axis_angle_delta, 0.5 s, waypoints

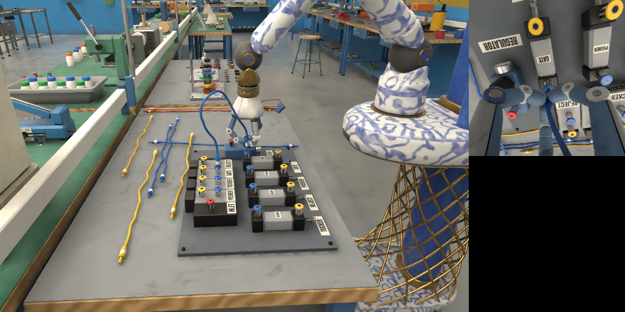R 535 79 891, 0 0 -100, 65 76 0, 8, tips 0 -11 129, 12 4 132, -12 5 131. Base. Camera 615 987 1309, -4 -89 -45, -100 5 -1

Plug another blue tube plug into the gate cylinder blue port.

position: 0.0 -0.1 -0.7; rotation: -0.88 0.44 0.18 0.2; gripper: 0.0; thumb: 0.0 0.3 -0.2; index: -1.3 -0.5 -0.9; middle: 1.2 -0.5 -0.8
base: 0.0 0.0 0.0
